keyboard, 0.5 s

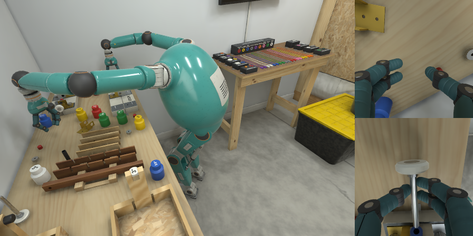R -526 521 1362, -2 100 2, 93 1 36, 5, tips 0 -12 145, 12 11 146, -12 11 146. L -642 490 698, 0 100 0, -30 0 -95, 34, tips 0 26 145, 12 -25 146, -12 -25 147. Base. Camera 1443, -4 57 82, 100 7 0

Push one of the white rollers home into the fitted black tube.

R> d5 r1 s10 x5 L> x1
